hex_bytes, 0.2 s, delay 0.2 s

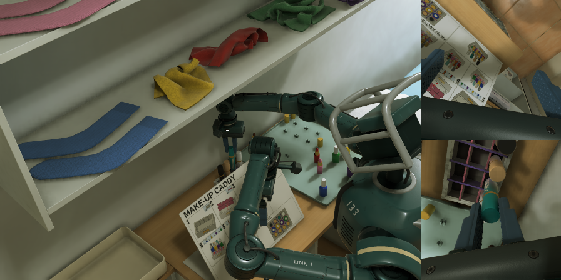R -61 1206 1507, 0 100 -1, -97 0 24, 21. L 40 1032 1019, 0 100 0, -23 0 -97, 110. Base. Camera 1362, -7 61 79, 99 12 0

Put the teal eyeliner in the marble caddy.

7F47E985D800800800FEC800800800800800800000800800800
